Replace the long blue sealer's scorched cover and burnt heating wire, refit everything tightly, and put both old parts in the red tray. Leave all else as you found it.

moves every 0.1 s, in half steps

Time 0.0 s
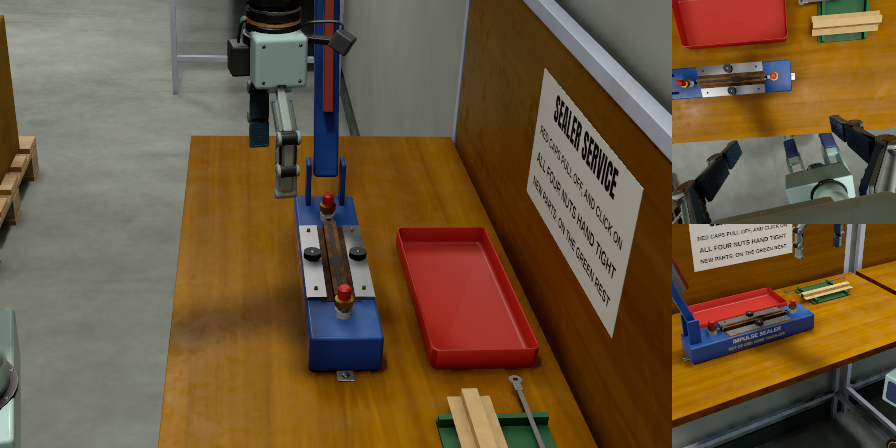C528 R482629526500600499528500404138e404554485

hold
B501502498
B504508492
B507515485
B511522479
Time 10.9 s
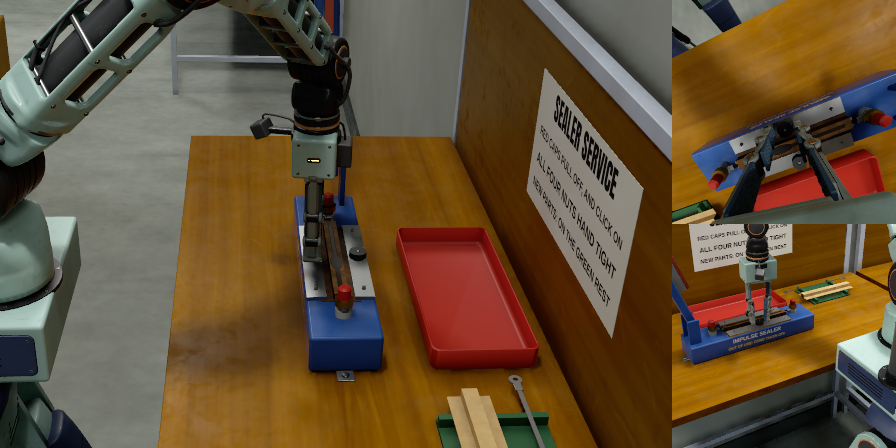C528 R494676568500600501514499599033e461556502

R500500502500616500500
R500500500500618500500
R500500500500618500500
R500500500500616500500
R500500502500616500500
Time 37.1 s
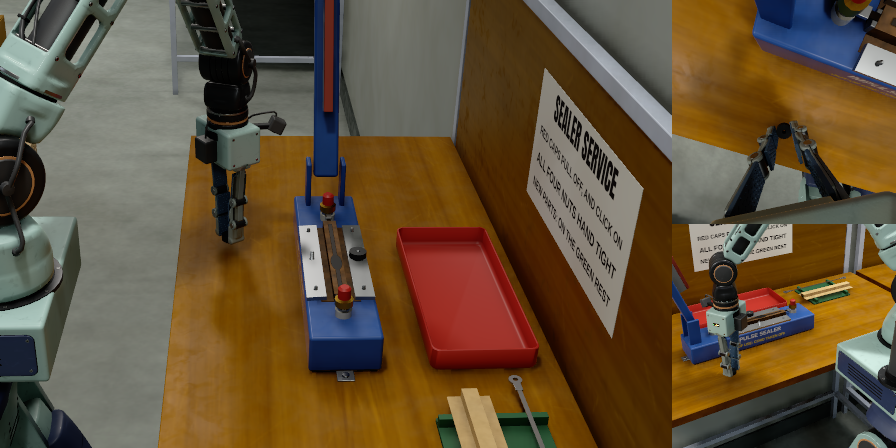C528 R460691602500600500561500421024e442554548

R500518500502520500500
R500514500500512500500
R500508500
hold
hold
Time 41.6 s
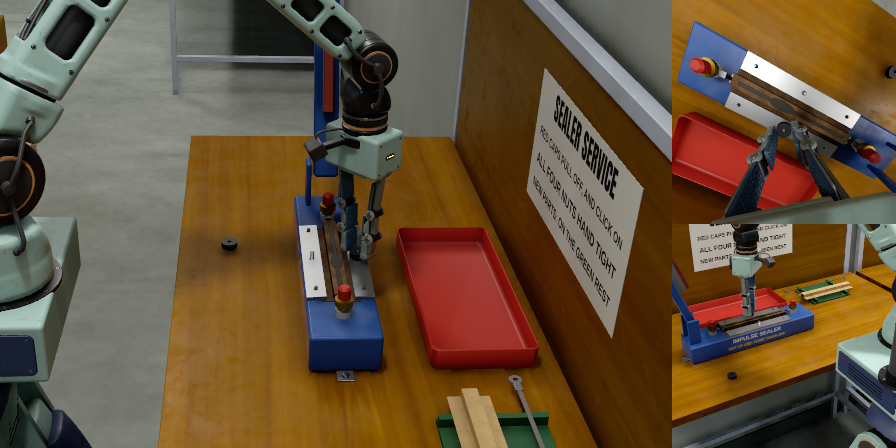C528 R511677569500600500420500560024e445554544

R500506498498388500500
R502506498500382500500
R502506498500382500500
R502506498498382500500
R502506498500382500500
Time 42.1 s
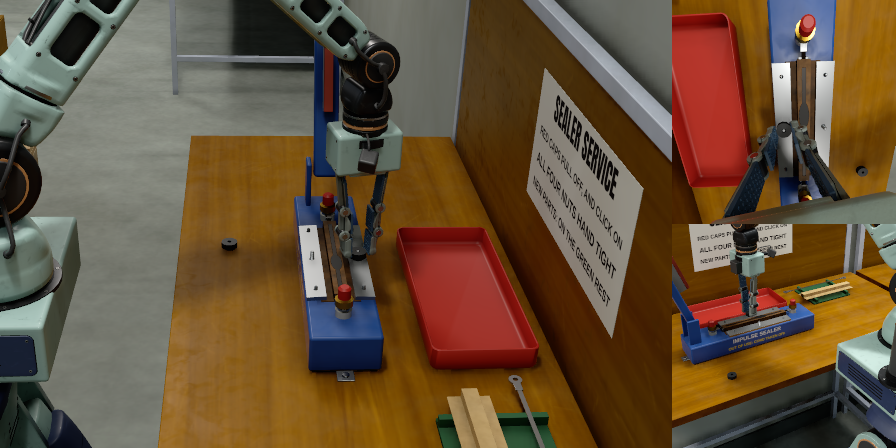C528 R511677570500600500409500459024e449553537

R502506498500380500500
R502506498500382500500e522502467
R502508498498382498500
R502506500498384500500
R502506500498382500500
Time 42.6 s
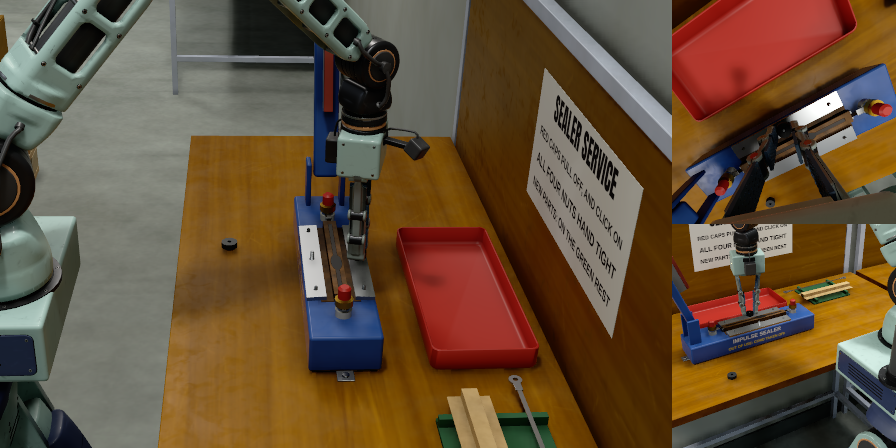C528 R511677570500600500496500400024e454553529

R502504500498382500500
R502504500500382500500
R502502500498382500500
R502502500498380500500e522512465
R502502500500380500500
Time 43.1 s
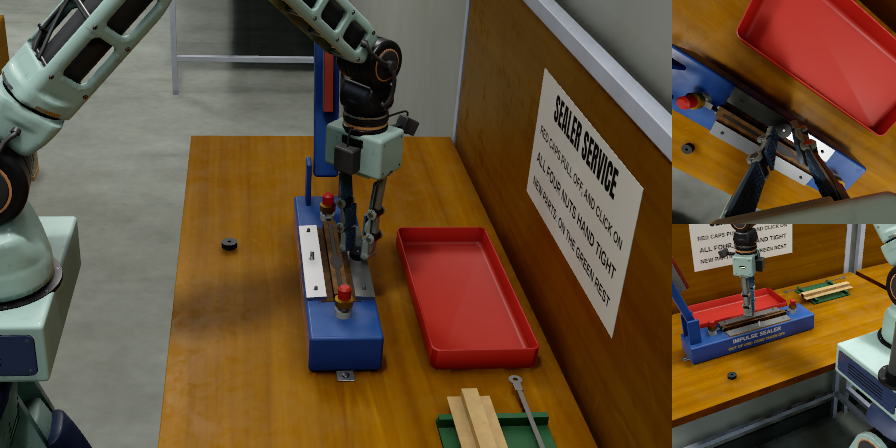C528 R511676570500600500587500451024e459556520

R502502500500380500500
R502502500500382500500
R500502500500382500500
R500502500500382500500
R500502500500382500500
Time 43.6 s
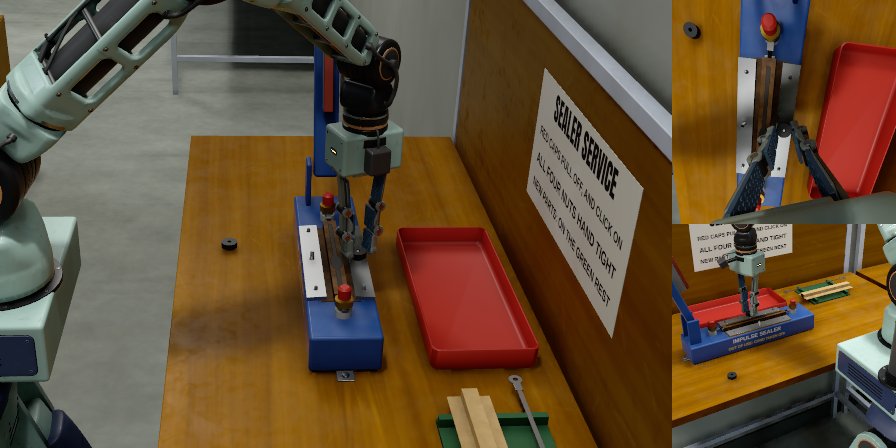C528 R511676570500600500583500556024e464559512

R500502500500382500500
R500502500500382500500
R500502500500382502500e528530464
R500504500498380502500
R500504500498408500500
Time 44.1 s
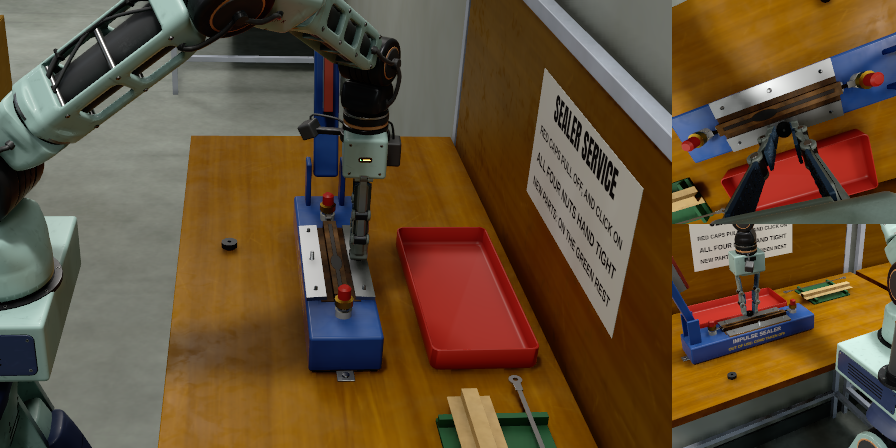C528 R511676570500600500487500599024e470566503

R500504500500456500500
hold
R500504500500498500500
hold
hold
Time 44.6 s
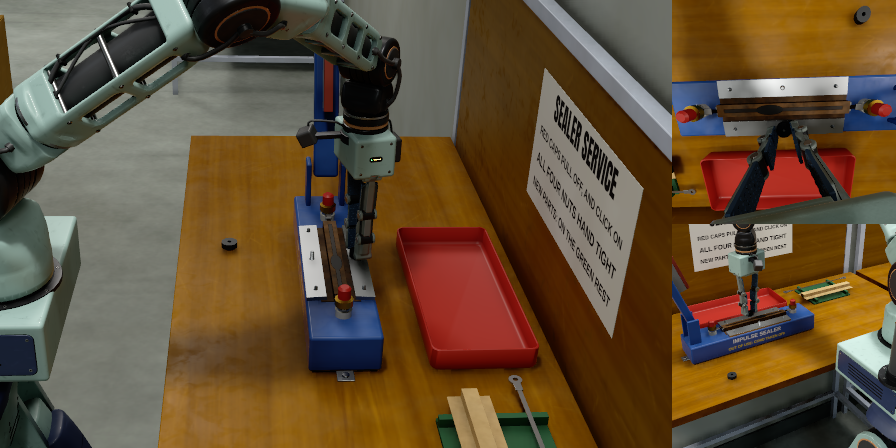C528 R511676570500600500468500595024e471567502

R500500500500520500510
R500498500500544500509
R500498500500576500500
R500500500500602500500
R500500500500614500500
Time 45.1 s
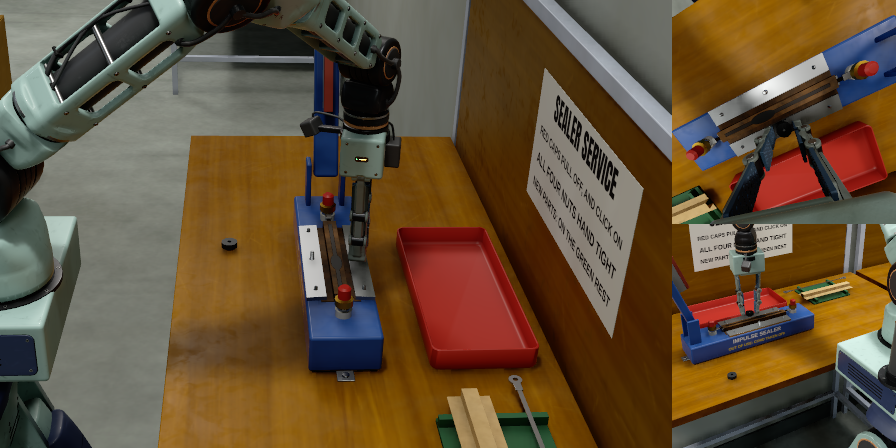C528 R511676570500600500520500598033e468563506

R500498500500616500500e480480527
R500498500500616500500
R500500500500618500500
R500500502500616500500
R500500500500614498500
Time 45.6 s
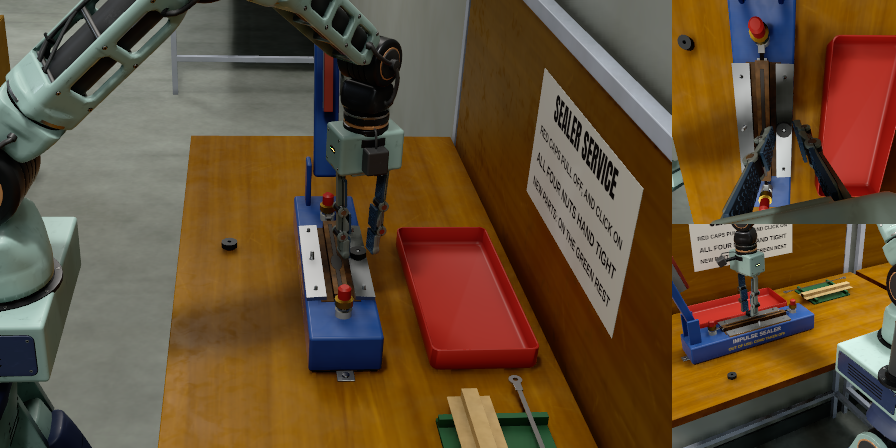C528 R511676570500600500597500526033e463558514

R502500500500616498500
R500500500500618500500
R500500500502616500500
R500500500502614500500
R500500500500616500500
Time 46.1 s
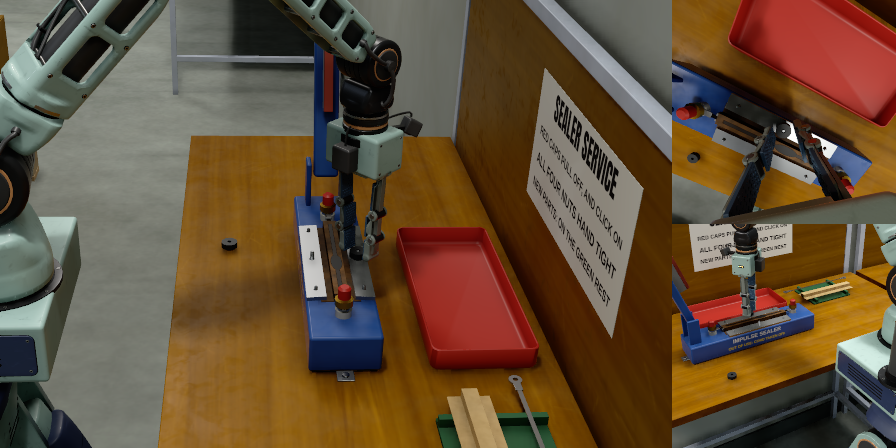C528 R511676570500600501567500426033e457554523

R500502500500616500500
R500502500500616500500
R500500500500618500500e487496523
R500500500502616500500
R500500500502618500500
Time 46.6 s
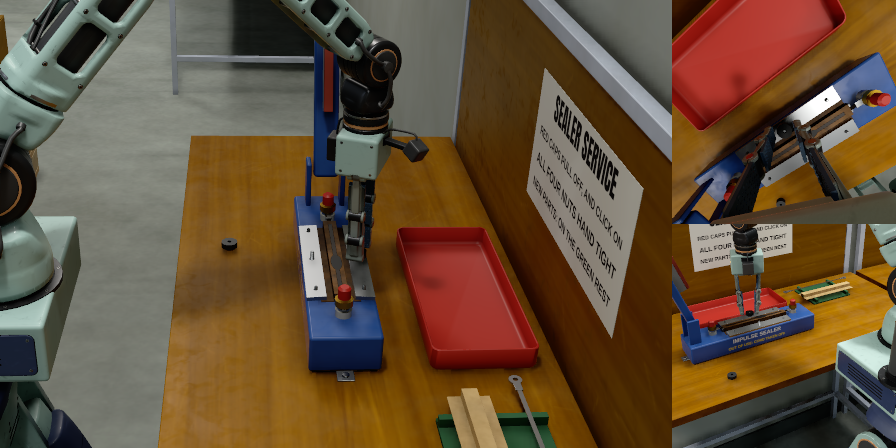C528 R511677570500600500463500407033e453553530

R500500500500614500500
R500500500500614500500
R500500500500618500500
R498500500500616500500
R498502500502614500500
